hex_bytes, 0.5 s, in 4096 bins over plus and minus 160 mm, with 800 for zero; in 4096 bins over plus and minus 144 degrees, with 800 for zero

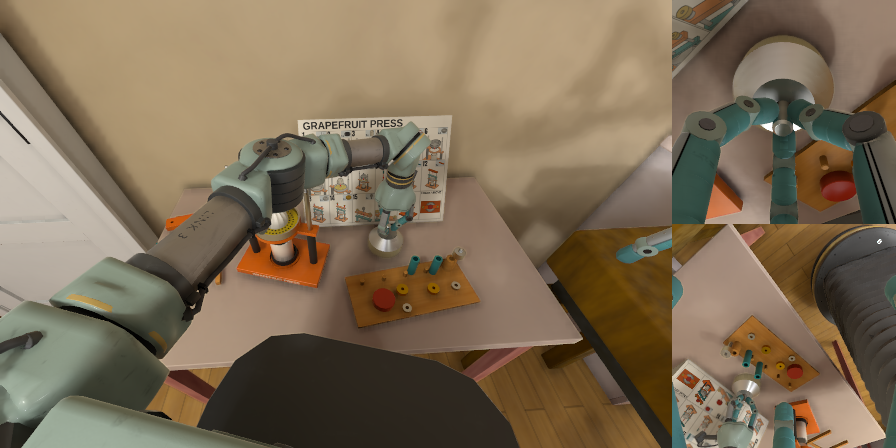R 422 259 148, 0 100 0, -88 0 -48, 142, tips 0 -82 147, 71 41 147, -71 41 147. L 139 522 476, 0 100 0, 100 0 -9, 11, tips 0 12 147, 11 -6 147, -13 -8 147. Base. Camera 599, 0 73 68, 100 0 0

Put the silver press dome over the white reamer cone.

8008008008008008000008008008008008008008008008008067776528017FE7F2D728007317637138917088F8897704800800800
